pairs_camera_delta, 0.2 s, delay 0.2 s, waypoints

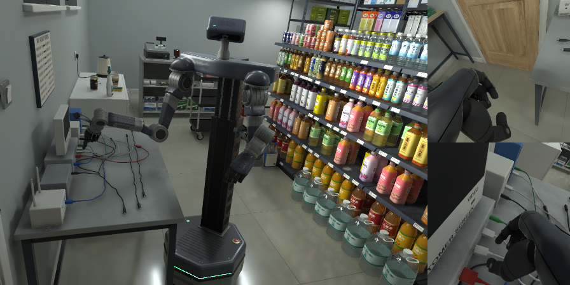R -673 15 1597, -43 88 22, -30 -37 88, 15, tips 15 25 124, 15 68 125, 6 44 75, -10 41 66, -21 39 60. L 57 154 1245, -40 78 48, 46 -29 84, 14, tips 17 -27 107, 17 -68 108, 6 -44 74, -10 -40 66, -22 -39 59. Base. Camera 752, 10 -92 -37

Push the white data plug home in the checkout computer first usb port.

R: position x=-19 y=+25 z=+3 rotation rx=+0.1 ry=+0.0 rz=+0.0 grip=-1 thumb thumb_x=+0 thumb_y=+0 thumb_z=+0 index index_x=-1 index_y=+0 index_z=+0 middle middle_x=+0 middle_y=+0 middle_z=+0 ring ring_x=-1 ring_y=+0 ring_z=+0 little little_x=+0 little_y=+0 little_z=-1 | L: position x=+0 y=+0 z=+0 grip=+1 thumb thumb_x=+0 thumb_y=+1 thumb_z=+0 index index_x=+0 index_y=+0 index_z=+0 middle middle_x=+0 middle_y=+0 middle_z=+1 ring ring_x=+0 ring_y=+0 ring_z=+0 little little_x=+0 little_y=-1 little_z=+0 | base forward=+0 left=+0 turn_left=+0.0
